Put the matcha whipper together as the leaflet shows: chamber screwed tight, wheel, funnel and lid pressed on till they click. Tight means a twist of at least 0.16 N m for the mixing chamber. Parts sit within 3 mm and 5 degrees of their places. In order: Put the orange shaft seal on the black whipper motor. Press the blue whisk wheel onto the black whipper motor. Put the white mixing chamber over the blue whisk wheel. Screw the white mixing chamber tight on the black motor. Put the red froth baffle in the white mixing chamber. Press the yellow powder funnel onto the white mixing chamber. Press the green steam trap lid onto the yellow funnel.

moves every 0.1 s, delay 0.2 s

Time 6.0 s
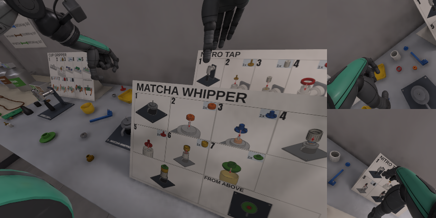C539 R529517327500600500538500593096t515488623i521606624m504606625r487607622l472604602e583509263 L454539349499600498463498407028t516484608i517426608m506457574r490460566l479461560e385515275 E522527

L543532526t500494499i500504499m500500498r500500499l500500498
L542536521t500498500i500501500m501500500r500501500l501500500
L539541513t500498499i500504499m500500499r500500499l500500499
L530545501t500502500i500499500m500500501r500500501l500500501
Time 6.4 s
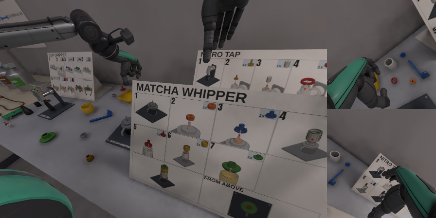C539 R529517327500600500538500593096t515488623i521606624m504606625r487607622l472604602e583509263 L471552359499600499463499407021t516478606i517428607m506457574r490460565l478461559e398500284 E522527

L516548486t501501500i500499500e506505510
L505548479e498511506
L501545483e497512506
L500534491
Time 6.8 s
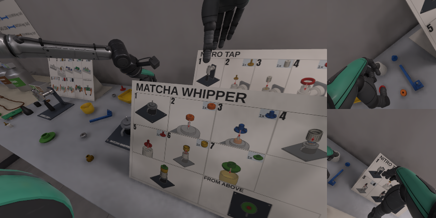C539 R529517327500600500538500593096t515488623i521606624m504606625r487607622l472604602e582509263 L481571358499600499463499407022t517479606i517428607m506457574r490460566l478461560e403500290 E522527

L500518497
L500505499
hold
hold
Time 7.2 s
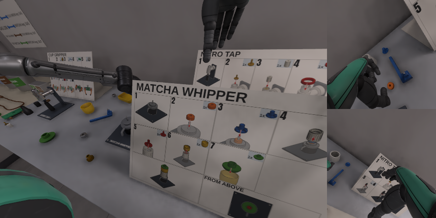C539 R529517327500600500537500593096t515488623i521606624m504606625r487607622l472604602e583509262 L481583354500600500463500407022t517479606i517428607m506457574r490460566l478461560e404502291 E522527

L500499500
hold
L500499501
hold
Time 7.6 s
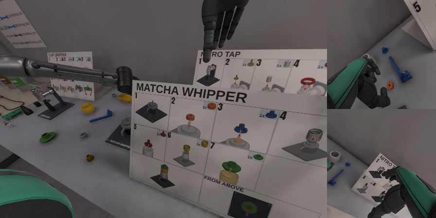C539 R529517327500600500537500593096t515488623i521606624m504606625r487607622l472604602e583509263 L481583354500600500463500407022t517479606i517428607m506457574r490460566l478461560e404502291 E522527

L500499500
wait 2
L499511500t500499500
L497523499t500496499i501503499m500500499r500500499l501500499
L497530499t500498500i500502500m500499500r500500499l501500500
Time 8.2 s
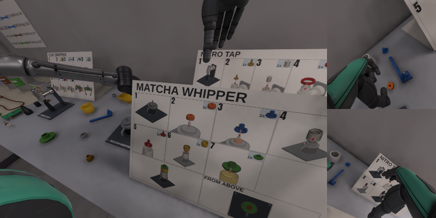C539 R529517327500600500537500593096t515488623i521606624m504606625r487607622l472604602e583509263 L481583354500600500463500407022t517479606i517428607m506457574r490460566l478461560e404502292 E522527

L499528499t500497500i500503500
L500523500t500493499i500506499m500500497r500500498l500500498
L500517500t499500500i500501500m500501500r500500501l500501500
L500509500t500497499i501504499m500500499r500500499l500500499
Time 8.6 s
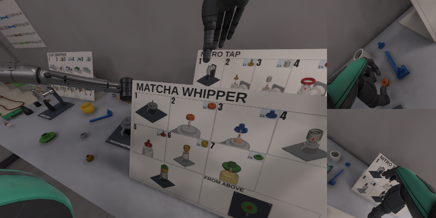C539 R529517327500600500537500593096t515488623i521606624m504606625r487607622l472604602e583509263 L480594354500600500463500407018t517476606i517431607m506456574r490460566l479461559e406506295 E522527

Lt500503501i499497501m500500502r500500501l500500501
Lt500504502i499496502
Lr500500501
Lt501501502i500500502
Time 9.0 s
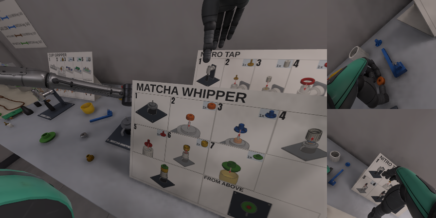C539 R529516327500600501537499593096t515488623i521606624m504606625r487607622l472604602e583509263 L480597355500600500463500407013t516473605i518433606m506457573r490460565l479461559e406507296 E522527

L499502499t501498501i500503501
L498501499t501497501i500504501
L499501499t501496501i500504501
L499501500i501504501
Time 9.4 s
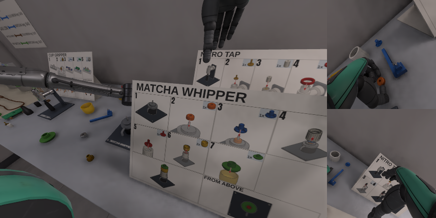C539 R529517327500600500537500593096t515488623i521606624m504606625r487607622l472604602e583509263 L480597354500600500463500407012t517473606i517434607m506457574r490460566l479461559e406507296 E522527

Lt500497500i500504500
Lt500501500i500501500
Lt500499499i500502499m500500499r500500499l500500499
Lt501497498i501504498m500500497r500500497l501500497
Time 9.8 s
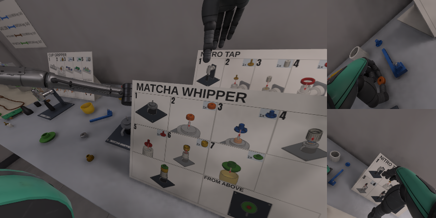C539 R529516327500600500538500593096t515488623i521606624m504606625r487607622l472604602e583509263 L480597354500600500463500407009t517471606i518437608m506457574r490460566l479461559e406507296 E522527

hold
Lt501495499i501505499m500500497r500500497
Lt500496499m500500497r500500497l501499498
Li501506499m500500497l501499498
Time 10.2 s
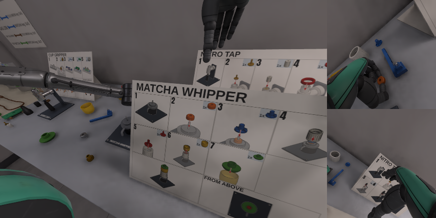C539 R529516327500600500537500593096t515488623i521606624m504606625r487607622l472604602e583509263 L480597354500600500463500407008t518470606i518437607m506457571r490460563l479461557e406507296 E522527

Lm500500497r500500497l500500498
Lt500496498m500500497r500500497l500500498
hold
L500500499m500500497r500499498l500499498
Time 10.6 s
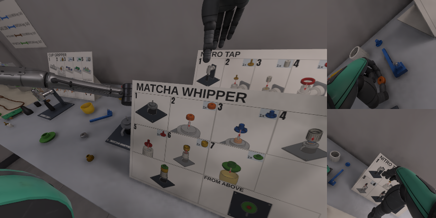C539 R529516327500600500537500593096t515488623i521606624m504606625r487607622l472604602e583509263 L480597354500600500463501407008t518470606i518438608m506456567r490460560l479460554e406507296 E522527

L499495499
L499487500500501500500
L500475504500507500500i500506497m500499498r499499499l500499499
L501469509500514500500
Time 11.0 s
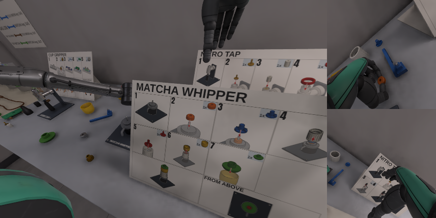C539 R529517327500600500537500593096t515488623i521606624m504606625r487607622l472604602e583509263 L480594354500600500463500407008t518469606i518438608m506456564r490459558l479459552e405506295 E522527

L503470519500518500500
L503475527500519501500r500499499
L501479532500520500500
L495480530500520500500
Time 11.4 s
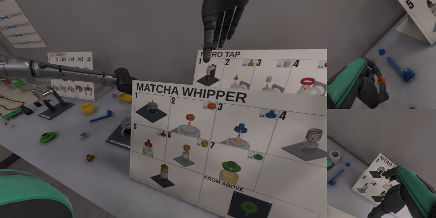C539 R529516327500600501537499593096t515488623i521606624m504606625r487607622l472604602e583509263 L481583361500600500443500418008t518469606i518438608m506455563r490458557l478459551e405503293 E522527

L481481514500519500500
L469480494500516500500
L461480475500510500500
L462480463
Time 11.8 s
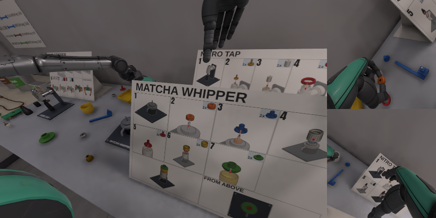C539 R529517327500600500537500593096t515488623i521606624m504606625r487607622l472604602e582509262 L474575367500600500424500435008t518469606i518438608m506455563r490458556l478459551e399510292 E522527

L468482454
L476484449
L482487446e479575468
L486493446e491571472
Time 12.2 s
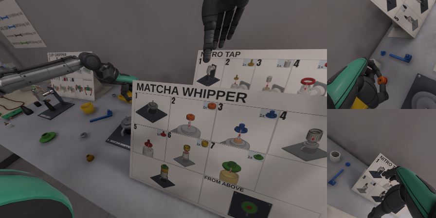C539 R529516327500600500537500593096t515488623i521606624m504606625r487607622l472604602e583509263 L462568351501600501422501438008t518469606i518438608m506455563r490458556l478459551e383530277 E522527

L489507457e498555475
L493520471e501539479
L497517486
hold
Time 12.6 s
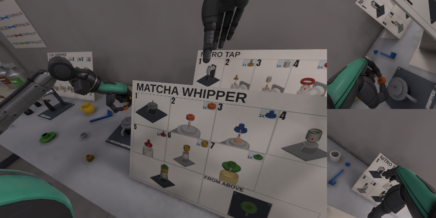C539 R529517327500600500537500593096t515488623i521606624m504606625r487607622l472604602e583509263 L457569334501600501422501438008t518469606i518438608m506455563r490458556l478459551e381555267 E522527

hold
hold
hold
hold
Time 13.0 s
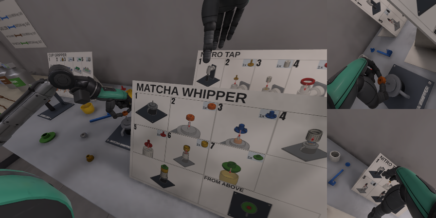C539 R529517327500600500537500593096t515488623i521606624m504606625r487607622l472604602e583509263 L457571332500600500422500438008t518469606i518438608m506455563r490458556l478459551e382556265 E522527

L500501499
hold
hold
hold
L500501500
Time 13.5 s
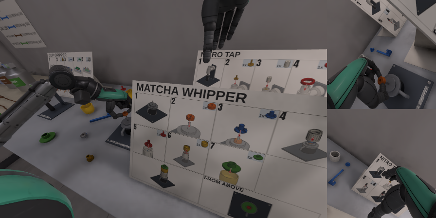C539 R529517327500600500537500593096t515488623i521606624m504606625r487607622l472604602e583509263 L457572332500600500422500438008t518469606i518438608m506455563r490458556l478459551e382556265 E522527

L499503499
L499505499
L500505499
L500505500
L500504500
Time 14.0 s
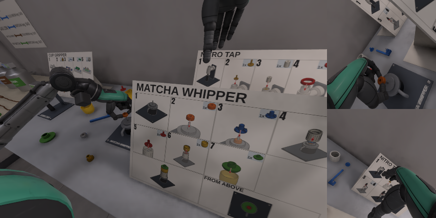C539 R529517327500600500537500593096t515488623i521606624m504606625r487607622l472604602e583509263 L457574332500600500422500438008t518469606i518438608m506455563r490458556l478459551e382557264 E522527

L500504500
L500504500
L500503500
hold
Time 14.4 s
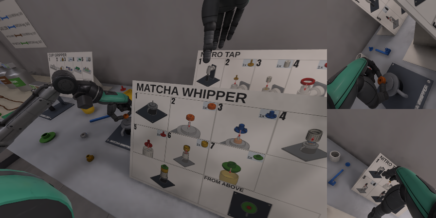C539 R529517327500600500537500593096t515488623i521606624m504606625r487607622l472604602e583509263 L457575332500600500422500438008t518469606i518438608m506455563r490458556l478459551e382558264 E522527

hold
L500500499
L500501499
L500505500
L500509500
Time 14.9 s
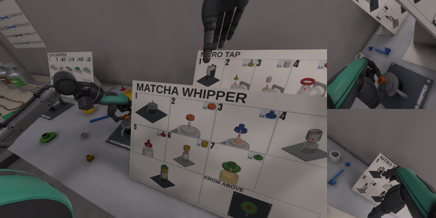C539 R529517327500600500537500593096t515488623i521606624m504606625r487607622l472604602e583509263 L457576332500600500422500438008t518469606i518438608m506455563r490458556l478459551e382559263 E522527

L500512500
L500512499t500497499i501504498r500499499
Lt500499499i500502499r500499500
L500502500t500501500i500499500r500501500
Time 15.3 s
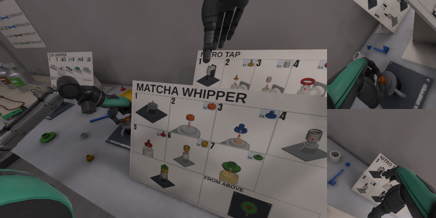C539 R529517327500600500537500593096t515488623i521606624m504606625r487607622l472604602e583509263 L457580332500600500422500438008t518469606i518438608m506455563r490458556l478459551e382560262 E522527

Lt500502500i500499500r500501500
L500501500t500503501i500498501
Lt500503500i500497500
Lt500506501i499493500m500500502r500500502l500501501
Lt499507500i498491500m500501506r500501504l500501504
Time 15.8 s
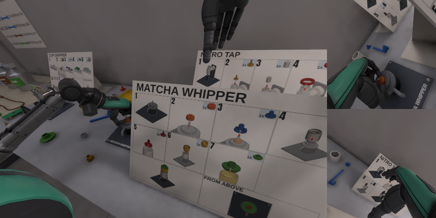C539 R529517327500600500537500593096t515488623i521606624m504606625r487607622l472604602e583509263 L457581332500600500422500438011t518471606i518437607m506455563r490458556l478459551e382561262 E522527

Lt499507501i498492501l500501503
Lt499505500i499494501m500500506r500501506l501501506
Lm500500506
Lt499500500i500501500m500500505r500500505l501501504
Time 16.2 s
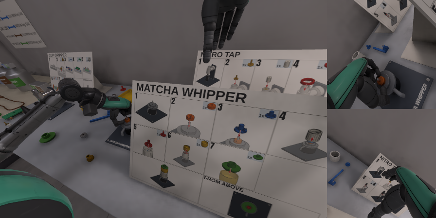C539 R529517327500600500538500593096t515488623i521606624m504606625r487607622l472604602e583509263 L457581332500600500422500438021t517478606i517428607m506456568r490459560l478460555e382561262 E522527

Lt500496499i501505499m500500502r500500501l500500501
Lt501493499i501507498m500500497r500500497l500500497
Lt501500500i500501500m500500501r500500501l500500501
L500497499t500497499i500503499m500500501r500500501l500500501
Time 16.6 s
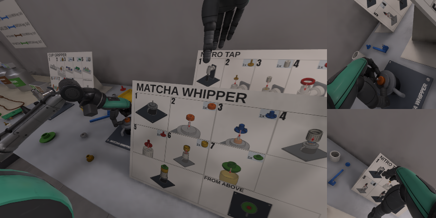C539 R529517327500600500538500593096t515488623i521606624m504606625r487607622l472604602e583509263 L457581332500600500422500438023t516479606i517427608m506456573r490460565l479461559e382561262 E522527

L500487499t501495499i501505498m500500499r500499499l500500499
L501474501t500494499i501506498m500500497r500500497l501500497
L506461507t501495499i501504499m500500497r500500497l501499497
L513455513i500503500m500500497r500500497l501499498
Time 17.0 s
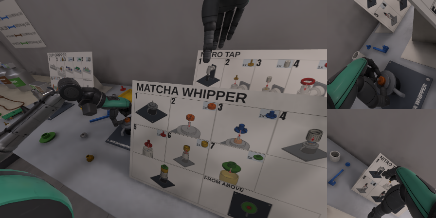C539 R529517327500600500537500593096t515488623i521606624m504606625r487607622l472604602e583509263 L457578332500600500422500438018t517476605i517431606m506456572r490459563l478461558e382559263 E522527

L522458523t500503501i499497502m500500504r500499503l500501502
L529467531
L534477537e517413527
L537486540r500500502l500500502e529424527
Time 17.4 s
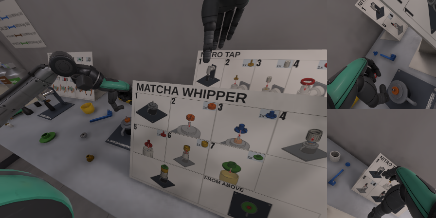C539 R529517327500600500538500593096t515488623i521606624m504606625r487607622l472604602e583509263 L463561339499600500422499438015t517474605i517432607m506457572r490459563l479461557e382533276 E522527

L540497541e538442530
L539505542r500501501e542458531
L538513541
L538516540
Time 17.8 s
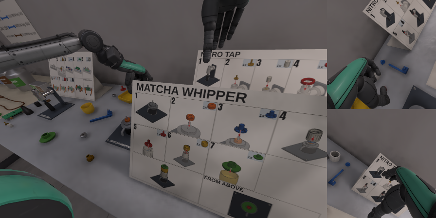C539 R529517327500600501538500593096t515488623i521606624m504606625r487607622l472604602e583509263 L477557355499600499422498438018t517476606i517430608m506456574r490459566l479461559e397506288 E522527

L538519540501500498500
L537519540
L535523538
L532527535
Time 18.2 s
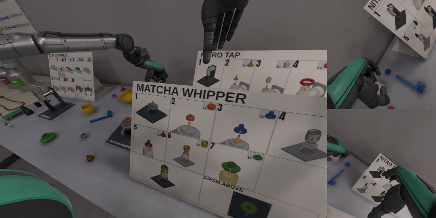C539 R529517327500600501538500593096t515488623i521606624m504606625r487607622l472604602e583510263 L493563371499600499422499438018t517476606i517430608m506456574r490460566l479461559e417503301 E522527

L523533525
L513534515
L504523506
hold
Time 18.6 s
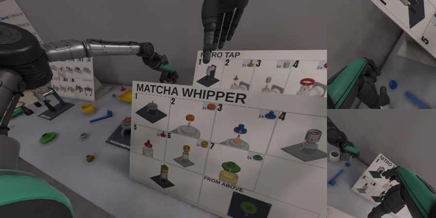C539 R529517327500600500538500593096t515488623i521606624m504606625r487607622l472604602e583509263 L504574383500600499422499438018t517476606i517430608m506456574r490460566l479461559e430510309 E522527

L499501500
hold
hold
Lt500502504i500496506m500500504
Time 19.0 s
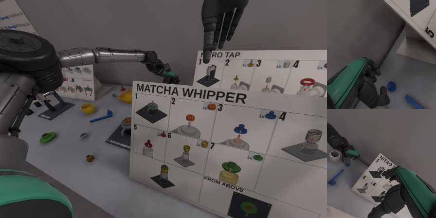C539 R529517327500600501537500593096t515488623i521606624m504606625r487607622l472604602e583510263 L505578385500600500422500437018t517476606i517430608m506456574r490460566l479461559e431511310 E522527

Lt501510513i501485514m499496521
Lt501520517i504473516m498474542
Lt497530512i506471509m500448544
Lt499525505m501448528
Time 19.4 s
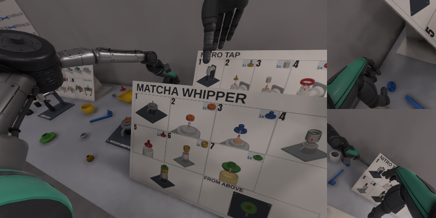C539 R529517327500600500537500593096t515488623i521606624m504606625r487607622l472604602e583510263 L505578385500600500422500437030t517482615i517419619m506456588r490460566l479461559e431511310 E522527

Li504492499m502463509
Lt500505499i502498500m501482500
Lt499502499i501499500m500491500
Lm500496500
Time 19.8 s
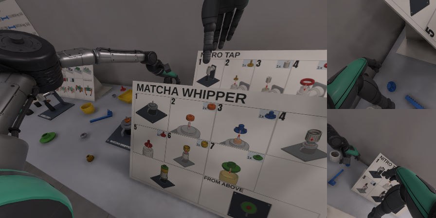C539 R529517327500600500538500593096t515488623i521606624m504606625r487607622l472604602e583510263 L505578385500600500422500437096t516511624i523395624m506400626r490460566l479461559e431511310 E522527

hold
hold
hold
hold
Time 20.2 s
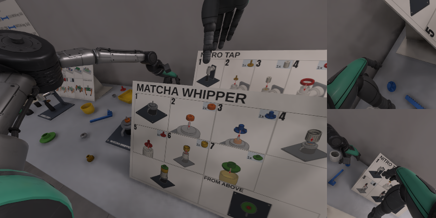C539 R529517327500600500538500593096t515488623i521606624m504606625r487607622l472604602e583510263 L505578385500600500422500437096t515512623i523396625m506394625r490460566l479461559e431511310 E522527

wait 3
L499501500t500492502i500502501m500502500
L499503500t500486502i500507501m500508500
L499504501t500483501i500511500m500512500
L500505501t500488500i500510500m500512500
L500504500t500490500i500509499m500512500
L500504500t500488500i500510500m500512500
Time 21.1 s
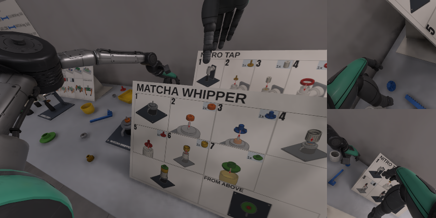C539 R529517327500600500538500593096t515488623i521606624m504606625r487607622l472604602e583510263 L504580385500600500422500437074t515495624i523408626m506405625r490460566l479461559e431512310 E522527

L499504500t500485500i500511500m500512500
L499505501t500488500i500512500m500512500
L499504501t500490500i500511500m500512500
L500505501t500492500i500512500m500512500
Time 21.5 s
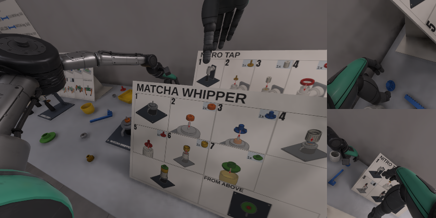C539 R529517327500600500538500593096t515488623i521606624m504606625r487607622l472604602e583510263 L504582385500600500422500437046t515481625i523420626m506420625r490460566l479461559e431513311 E522527

L500511501t500500499i500501500m500501500
L499518501t500493498i500504499m500504499r500500498l500499499
L499518501t500498500i500505500m500505500r499500500l500500501
L499514500t500496501i500505500m500508500l500500501
